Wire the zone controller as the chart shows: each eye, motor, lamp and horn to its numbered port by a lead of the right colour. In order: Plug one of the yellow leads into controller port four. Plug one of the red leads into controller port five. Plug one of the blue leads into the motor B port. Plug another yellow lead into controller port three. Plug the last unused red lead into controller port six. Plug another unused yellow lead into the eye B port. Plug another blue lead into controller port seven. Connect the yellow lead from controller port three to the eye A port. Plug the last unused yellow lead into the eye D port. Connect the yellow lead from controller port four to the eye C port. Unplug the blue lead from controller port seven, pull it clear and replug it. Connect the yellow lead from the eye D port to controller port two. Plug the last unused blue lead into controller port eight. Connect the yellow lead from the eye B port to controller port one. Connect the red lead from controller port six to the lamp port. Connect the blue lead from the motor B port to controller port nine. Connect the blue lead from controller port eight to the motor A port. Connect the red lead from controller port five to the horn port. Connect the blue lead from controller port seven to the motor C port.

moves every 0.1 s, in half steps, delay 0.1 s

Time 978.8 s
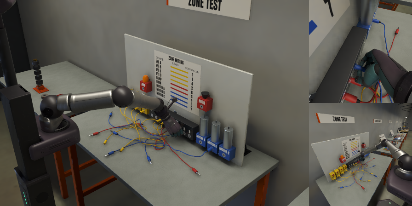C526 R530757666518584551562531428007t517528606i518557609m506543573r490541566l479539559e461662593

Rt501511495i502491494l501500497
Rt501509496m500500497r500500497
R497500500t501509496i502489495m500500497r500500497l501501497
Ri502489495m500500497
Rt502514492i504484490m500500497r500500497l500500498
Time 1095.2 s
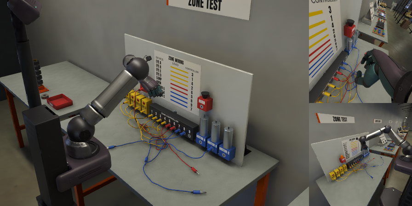C526 R501692659527593524566500425014t517526607i517567608m506543574r490540566l479539559e481624582

hold
hold
hold
hold
Re487488502
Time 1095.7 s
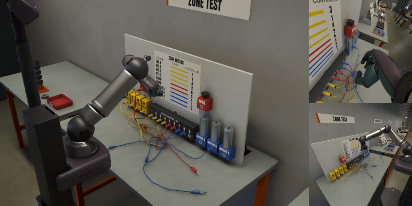C526 R500693659527593524566500425014t517526607i517567608m506543574r490540566l479539559e481624582

Re466468505
Re445452507
Re434446511
Re430448513
R500498497e430454515
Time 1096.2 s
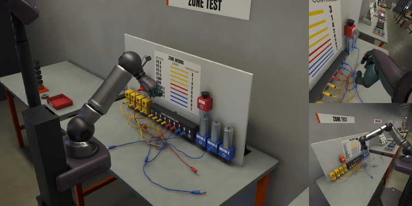C526 R500693659527593524566500425014t517526607i517567608m506543574r490540566l479539559e471616583

Re430460515
Re432466517
Re433470518
Re436476518
Re436480518
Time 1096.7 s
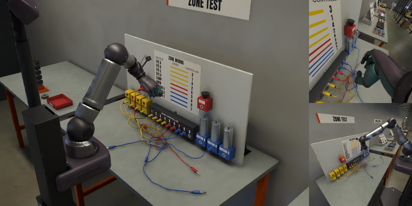C526 R500693660527593524566500425014t517526607i517567608m506543574r490540566l479539559e456608587

Re437484519
Re440486519
hold
hold
hold
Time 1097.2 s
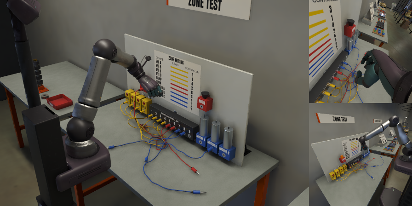C526 R500693660527593524566500425014t517526607i517567608m506543574r490540566l479539559e446606590

hold
hold
R492524482500510500500
R485552468501522499500e497512521
R481572461501542499500e499526540
R479574463501558499500
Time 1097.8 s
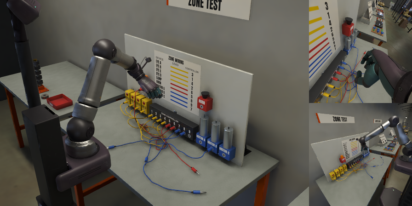C526 R499698657529593522561500421014t517526607i517567608m506543574r490540566l479539559e446607592

R481568464500568497500
R482564466501574496500
R484562467501576496500
R483560468501576496500
R484558470500576497500
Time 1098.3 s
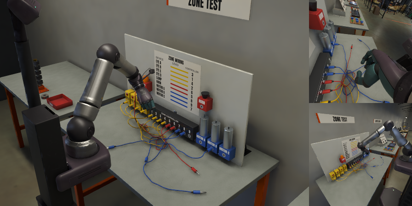C526 R496712650539592506515500401014t517526607i517567608m506543574r490540566l479539559e450618604

R486558471500574497500
R487556472500574497500
R487556472500576497500e563562516
R487554472500576497500e585566501
R488556471499576499500e601570486
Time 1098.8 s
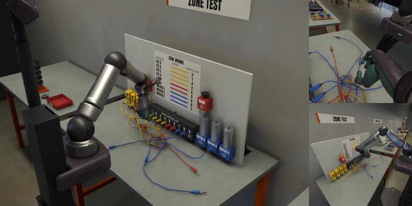C526 R493724643539591484462500408014t517526607i517567608m506543574r490540566l479539559e460630609

R491556471497576497500e602572476
R490556472497576497500e600572466
R490556472497576497500e598574456
R490556469499574499500e597572445
R491558468499576499500e594572434
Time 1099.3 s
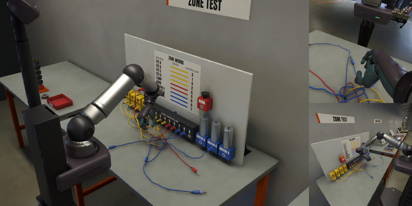C526 R490736637526590464419500441014t517526607i517567608m506543574r490540566l479539559e480645602

R490560467499576499500e593576422
R490566467497576500500e587582414
R490568467497574500500e581586409
R491572471497562500500e567590415
R492570476500546500500e551584430
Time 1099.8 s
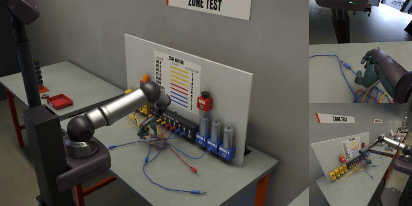C526 R487750630504588453400500491014t517526607i517567608m506543574r490540566l479539559e498661585

R495552485500528500500e530560454
R497528492e514534478
hold
hold
hold
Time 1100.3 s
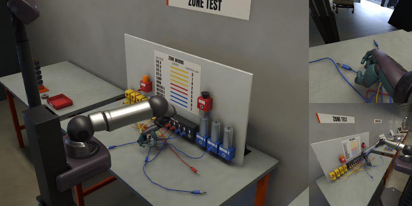C526 R486758628497588453400500507014t517526607i517567608m506543574r490540566l479539559e502669579

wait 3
R499500499
hold
hold
R497508476500502500500
R496518453500504500500
R495530437
R495536434501506501500
R495542445
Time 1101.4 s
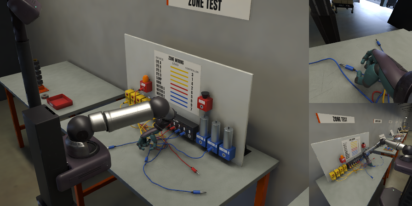C526 R486762621496588453400500509014t517526607i517567608m506543574r490540566l479539559e504669573

R496542459
R497538476500502500500
R499530489
R498520496
hold
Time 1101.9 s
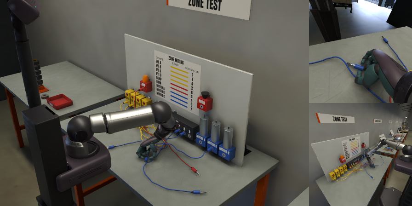C526 R485770615494588453401500511014t517526607i517567608m506543574r490540566l479539559e505672570

R499502499
Rt500505500i501495500
hold
R499502499i501495500
Ri500495500
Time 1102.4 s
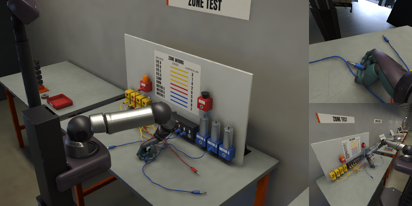C526 R485770615495588453401500511008t518529607i518562608m506543574r490540566l479539559e505672570

Rt499503500i500495500
Rt499503500i500497500
Ri500501500
Rt500503498i501496498m500501500r500500499
Rt500507496i502491496m500500497r500500497l500501498
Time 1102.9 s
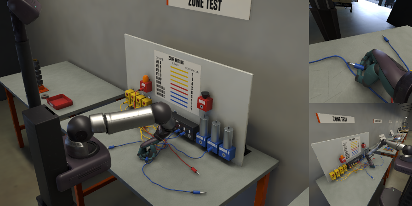C526 R485770615495588453401500511005t518531607i518560608m506543574r490540566l479539559e505673570

Rt500510495i502489494l501500497
Ri501489495m500500497r500500497l501500497
Rt500510496m500500497r500500497l501501498
Ri502490495m500500497r500500497l500500498
R499502499m500500497r500500497l500500498
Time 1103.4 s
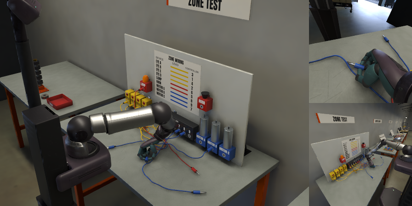C526 R485770615495588453401500511003t518533606i518558608m506543569r491540561l479540555e505673570

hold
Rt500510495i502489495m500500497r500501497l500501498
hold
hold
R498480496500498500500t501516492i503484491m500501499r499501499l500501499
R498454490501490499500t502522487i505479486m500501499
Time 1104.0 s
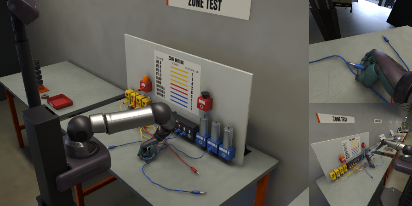C526 R485770615494588453401500511003t518533606i518558608m506543565r491541557l479540552e505672570

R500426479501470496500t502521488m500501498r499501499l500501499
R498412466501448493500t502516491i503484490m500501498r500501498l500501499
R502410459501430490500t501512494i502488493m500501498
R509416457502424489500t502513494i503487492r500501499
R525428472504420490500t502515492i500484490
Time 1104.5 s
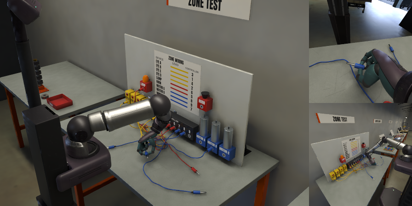C526 R486755610512589456402504481001t517534606i524556608m506545562r490542556l478542551e503656570

R542442492505420491500t504518490i499483488m500500501
R555462514505420491500t504520488i503481486
R560478529505422491500t504522486i504479484
R559490539507422493500
R561498543507420493500i505479485e489494525
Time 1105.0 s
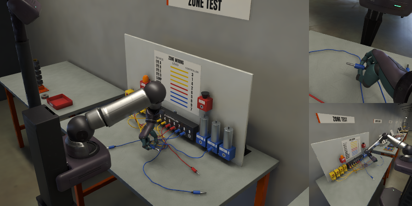C526 R497746611539589475428512432002t517534606i519557608m506545563r490543556l478542551e498647575

R559502545508420494500
R559506545510420495500
R559506545511420497500
R559506545510420498500
R564506546511420499500
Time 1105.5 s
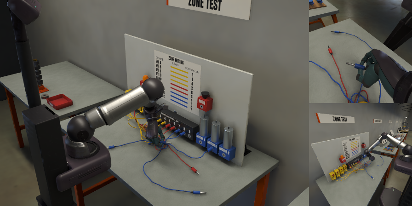C526 R510747622547588506477519404002t517534606i518557608m506545563r490543556l478542551e497645576

R565508547511420499500
R567512549511420502500
R570516551511420502500
R574522552510420504500
R574528552509424505500
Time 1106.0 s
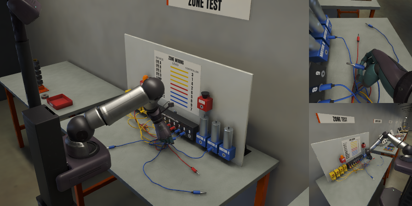C526 R524750634533587536532526409002t517534606i518557608m506545563r490543556l478542551e498645570

R564540546509438505500
R550546537507458504500
R530536521504476501500e515540495
R515520508
hold
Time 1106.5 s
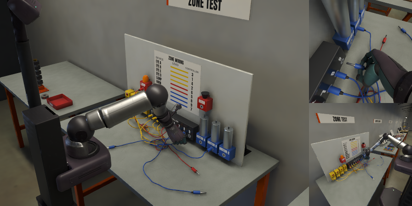C526 R534757643516586549561530427002t517534606i518557608m506545563r490543556l478542551e502652567

Rt503518489i504481487m500500499r500501500
R499500499t503514492i503485491m500500498r500501499l500501499
Rt502510495i502488494m500500499
Ri502488493
Rm500500501l500499500
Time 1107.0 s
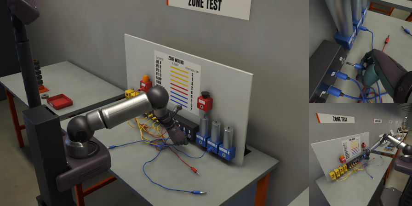C526 R534758643515586549562530427003t518534606i518558609m506545561r490543555l478543550e502652567

hold
R503498500
R506500502499502501500
R510500504497504503500
R509500505
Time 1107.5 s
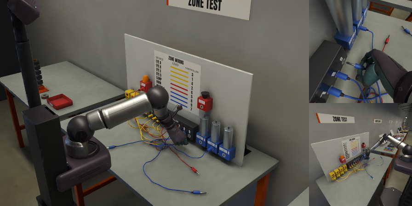C526 R535758643515586549561530427003t518533606i518558609m506545562r490543555l477542550e502653568

R509500505
R509498505
R509498505
R507498507
R506498508
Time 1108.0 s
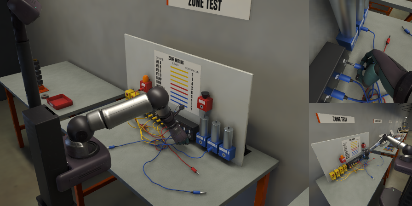C526 R537758645515587548560530426003t517533606i518558609m506545562r490544555l477542550e502654569

R506496508
R505496507
hold
hold
hold
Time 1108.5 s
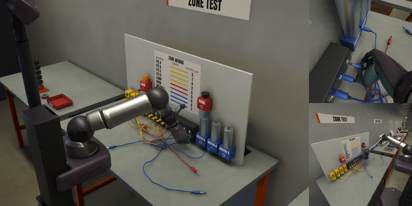C526 R538758646515587548560530426003t518533606i518558609m506545562r490544555l477542550e502654570

hold
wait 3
R501498499
hold
R503496503
R505496507
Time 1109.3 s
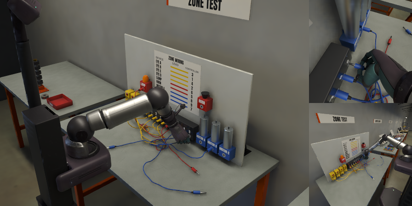C526 R538758646515587548560530426003t517533606i518558609m506545562r490544555l477542550e502654570

R506496511t501512494i503486492r500500501l501500501
R511496512t501514493i503484490
R512498513t502516491i504482488
R514498515t503518490i505481487
R509498514t503520488i505479485
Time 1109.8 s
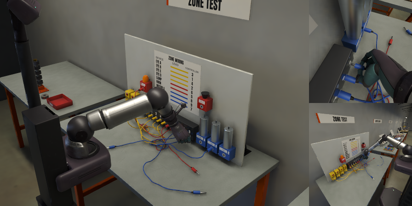C526 R540758648515587547560530426003t517534606i518558609m506545562r490543556l478542551e502655571

R512496516t503522487i505478484
R514498518
R515496519t504521488
R517496520
R520496520
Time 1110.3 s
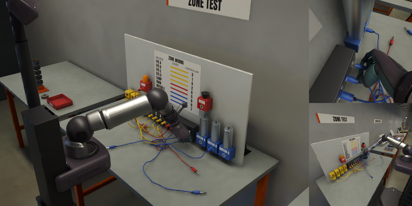C526 R541757649516587548559530425002t515535605i518558608m506545562r490543556l478542551e502657573

R514498515
hold
hold
hold
R499498504
R493498499t504516491i504482489
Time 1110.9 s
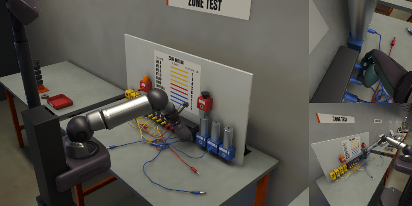C526 R543758651515587547559530425002t515535605i518558608m506545562r490543556l478542551e502657573

R493498499t501506497i501493497
Rt499499500i500501500
R496498499t499497500i500502500
R496498499t499495500i500503499
hold
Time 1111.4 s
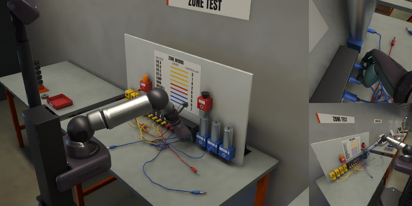C526 R542757650515587548560530426006t515532605i518561609m506545562r490543556l478542551e502656573

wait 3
Rt499499500
hold
R497498497
R493494496500498500500t499499500
R475476489501490499500
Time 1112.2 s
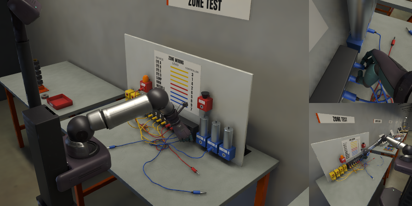C526 R542757650515587548560531426010t515529605i518563608m506545562r490543556l478542551e502656572

R454458483500478497500t499495501i499505500m500499503r500499502l500499501
R432452483498458496500t502497501m500498507r500498505l501497503
R417456488497440495500t503499501i500502499m500498507r500499504l500499504
R413468492497430492500i500500499m500499507r500497504l500499503
R412476497497426492500m500500505r500498504l500501504e492458458
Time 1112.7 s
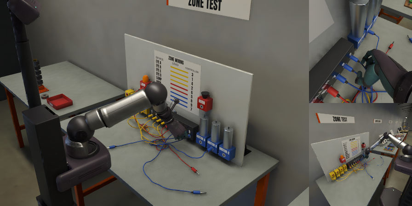C526 R528749648503587550580528447014t516526606i517568608m506543570r490541561l478540555e500645565

R415482499498424490500i500499500
R416486501500424492500m500501502r500500502
R419490500500424492500r500500502l500500501
R419490500500424492500
R421492502502424491500r500501502l501499502e497486468
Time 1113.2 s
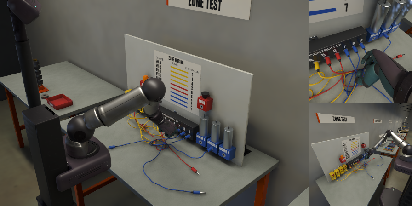C526 R510747648482588544598521497014t517527606i517567608m506544574r490540565l478540558e498638558

R422494503504422493500e498490469
R424496502504422493500e498494472
R424496502504424493500e496492483
R424498502507424493500e494490492
R422498503508424494500e492486503
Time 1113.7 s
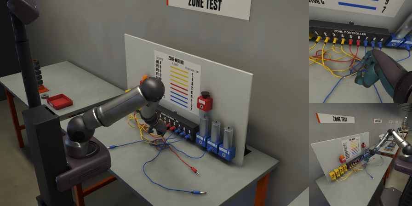C526 R494746649466589531586515550014t517527606i517567608m506544574r490540566l479540560e497636553

R422500503507424495500e490486515
R422502503507424495500e490486526
R422504503508424497500
R421506505508424497500
R418508505510424498500
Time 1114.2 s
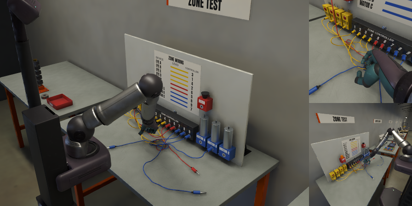C526 R477747649456589514547509588014t517527606i517567608m506544574r490540566l479540560e495633558

R417510503508422500500
R415514505508422500500
R412518505507424501500
R408524504509424502500
R408530504509426502500
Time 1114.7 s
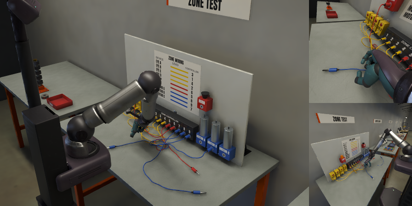C526 R460750650454589494493503600014t517527606i517567608m506544574r490540566l479540560e494636571

R418542502506438502500
R435548501504454501500
R459538501501474501500
R480522498
hold
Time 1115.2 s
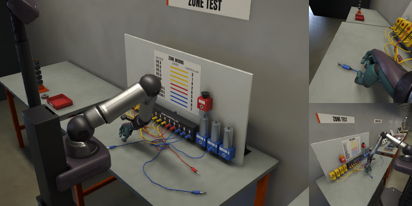C526 R447758650457588482462500593014t517527606i517567608m506544574r490540566l479540560e494644581

hold
hold
R478508491
R458518484501502501500
R442528478
R441534477500504500500
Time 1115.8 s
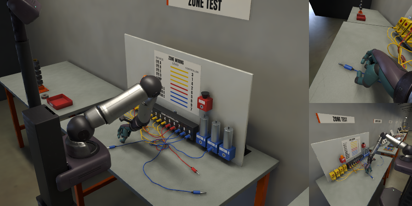C526 R443760649456588483463500593014t517527606i517567608m506544574r490540566l479540560e496647581

R449540482
R462542485
R478538491
R490530494
R497518497
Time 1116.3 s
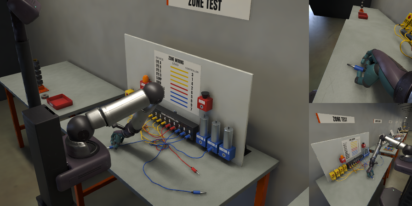C526 R435768646456588483464500593014t517527606i517567608m506544574r490540566l479540560e498656582

hold
hold
Rt501505500i501495500
hold
R500500497i500495500
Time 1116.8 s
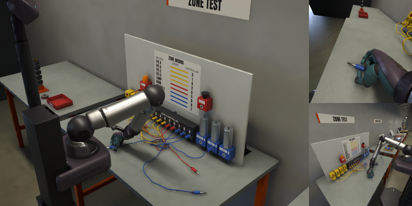C526 R435770646456588483464500593010t517529607i518565608m506544574r490540566l479540560e498657583

Ri500495500
Rt500497500i501495500
Ri501495500
Rt500501499i500499499
Rt500507497i500496497m500500498r500500497l500500498
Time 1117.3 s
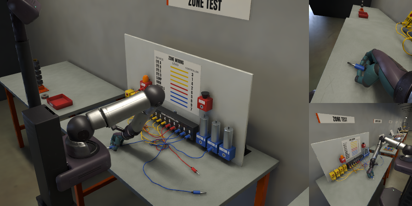C526 R435770646456588483464500593007t518528607i519558608m506544574r490540566l479540560e498657583

Rt500511496i501493495m500500497
Rt501509496i502492495m500500497r500500497l500500497
Rt501509496i502490495m500500497r500500497
Rm500500497l501500498
R499500499m500500497r500500497l501501498
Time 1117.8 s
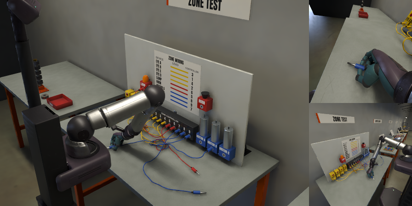C526 R435770646456588483464500593003t518533606i519558607m507544570r490540562l479540556e498657583

Rm500500497r500500497l500501498
hold
Rm500500497r500501497l500500498
hold
Rm500500497l500501498
Rm500501498r499501499l500501498
hold
